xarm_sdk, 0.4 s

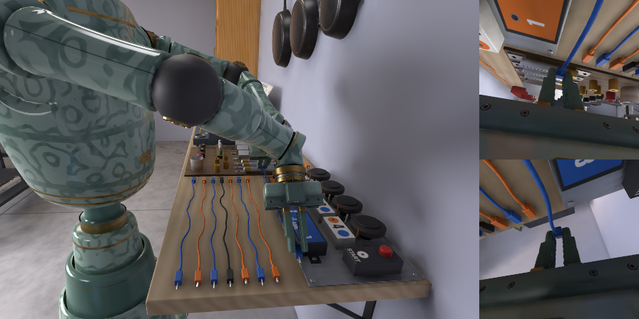R 535 -205 889, 13 -64 -76, 99 12 7, 12. L 457 212 890, -13 63 -77, -97 -22 -2, 12. Base. Camera 462 -630 1214, -9 93 -34, 99 11 3
right.set_servo_cartesian([535.3, -204.8, 889.4, 174.5, 40.5, 93.3])
right.set_gripper_position(91)
left.set_servo_cartesian([456.9, 212.0, 890.0, -178.6, 39.9, -76.2])
left.set_gripper_position(91)
base.move(0.0, 0.0, 0.0)

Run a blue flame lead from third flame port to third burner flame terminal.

right.set_servo_cartesian([548.3, -213.0, 923.9, 170.5, 23.9, 83.7])
right.set_gripper_position(0)
left.set_servo_cartesian([491.7, 188.9, 925.0, -177.7, 23.5, -74.1])
left.set_gripper_position(0)
base.move(0.0, -0.1, 0.0)
